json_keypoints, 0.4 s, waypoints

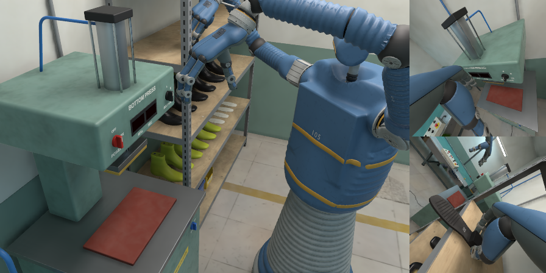R 424 -718 1385, 37 -24 -90, 70 71 10, 39, tips 26 42 197, 37 109 199, 7 105 199, -22 103 194. L 670 -1 1436, 0 0 -100, -100 0 0, 154, tips 26 17 196, 37 -167 198, 7 -168 200, -22 -169 194. Camera 1125 954 1897, -36 -77 -52, -91 41 2
{"right": {"points": [379.5, -688.7, 1492.6, 403.0, -738.5, 1381.9, 444.5, -696.5, 1387.8], "thumb": [26.4, 41.6, 197.0], "index": [36.9, 108.7, 198.7], "middle": [7.2, 105.1, 199.4], "ring": [-21.6, 103.4, 193.7]}, "left": {"points": [670.9, -1.5, 1555.6, 583.7, -1.3, 1435.9, 757.3, -1.3, 1435.3], "thumb": [26.4, 17.3, 196.4], "index": [37.1, -167.0, 198.5], "middle": [7.1, -167.7, 199.6], "ring": [-22.1, -168.5, 193.7]}}

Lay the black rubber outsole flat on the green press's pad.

{"right": {"points": [352.6, -534.9, 1493.7, 381.2, -576.4, 1382.5, 412.0, -544.3, 1387.5], "thumb": [28.1, 70.6, 188.9], "index": [36.9, 93.5, 195.0], "middle": [7.6, 94.4, 195.2], "ring": [-21.6, 103.3, 193.7]}, "left": {"points": [670.9, -2.2, 1555.3, 583.9, -2.0, 1435.4, 757.5, -2.0, 1435.2]}}
